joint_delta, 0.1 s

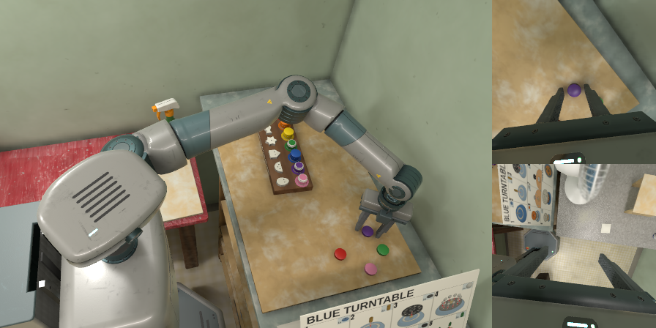R joints 14 134 11 97 138 -106 13, 344 -496 1340, 0 0 -100, 0 -100 0, 128. L joints 98 15 -111 72 -76 74 109, 710 78 888, 0 0 -100, 83 -56 0, 51. Torso joints 668. Base. Camera 167 -302 1888, 19 56 -81, 97 -24 6

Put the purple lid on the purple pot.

L498499499498499499499478 B500500500
